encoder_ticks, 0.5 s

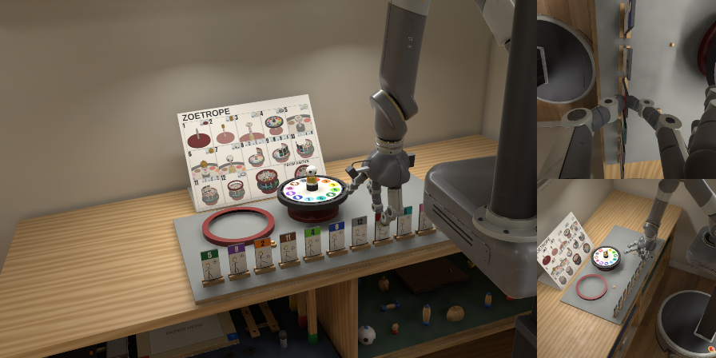R joints -24 33 -5 136 10 6 0, 431 124 851, 11 1 -99, 99 12 11, 0, tips 0 -13 175, 30 119 162, 0 8 178, -30 119 162. Torso joints 812. Base. Camera -548 529 1414, 91 -13 -40, -17 -98 -7
1773,2420,1993,3592,2166,2118,2047,0,0,-13,175,30,119,162,0,8,178,-30,119,162,812,0,0,2048

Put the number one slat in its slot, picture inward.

1750,2367,1967,3601,2146,2172,2040,0,0,8,165,30,104,172,0,-24,158,-30,104,172,812,0,0,2048
